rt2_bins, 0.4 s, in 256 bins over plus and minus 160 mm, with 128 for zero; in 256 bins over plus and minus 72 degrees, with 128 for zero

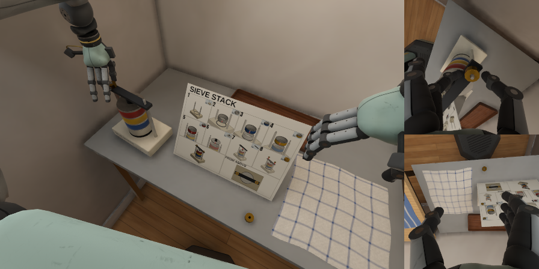R 355 -196 394, 1 0 -100, 24 97 0, 112, tips 0 -65 145, 23 64 147, 0 64 147, -23 64 147. L 599 475 255, 0 0 -100, 98 19 0, 36, tips 0 28 145, 23 -89 140, 0 -25 147, -23 -94 136. Base. Camera 127 19 689, 59 14 -80, 24 -97 0

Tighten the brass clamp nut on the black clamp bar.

0 128 128 128 128 128 128 28 128 128 128 128 128 128 128 128 128 128 128 128 128 127 128 128 128 217 183 128 128 128 128 122 123 128 128 128 128 125 125 128 128 128
